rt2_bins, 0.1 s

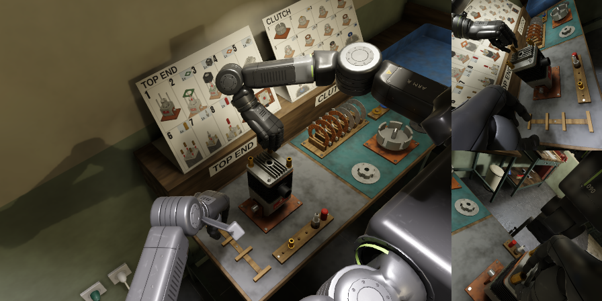R 460 -30 1083, 0 1 -100, -97 -26 0, 9, tips 15 30 124, 15 65 126, 6 44 74, -10 40 66, -22 39 59. L 339 238 1091, 0 0 -100, -50 87 0, 13, tips 15 -27 124, 15 -67 126, 7 -43 74, -10 -40 66, -21 -39 60. Base. Camera -42 435 1787, 58 -37 -72, -62 -78 -10

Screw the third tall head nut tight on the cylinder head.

0 128 128 128 128 128 132 230 128 128 128 128 128 128 128 128 128 128 128 128 128 128 128 128 128 128 128 128 128 222 128 128 128 128 128 128 128 128 128 128 128 128 128 128 128 128 128 128
